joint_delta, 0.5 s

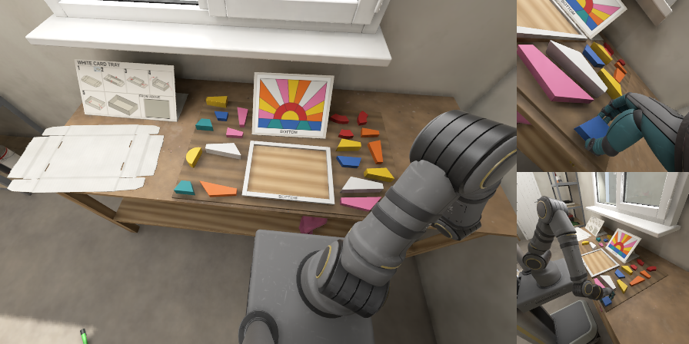R joints 22 31 -42 130 93 50 -137, 307 -255 28, 0 0 -100, 100 0 0, 35, tips 13 14 104, 18 61 105, 4 61 105. Torso joints 476. Base. Camera 6 165 692, 51 5 -86, 10 -100 0

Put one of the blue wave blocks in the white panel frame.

R430364449517297506587485t501512498i500492499m500496499 B500500500
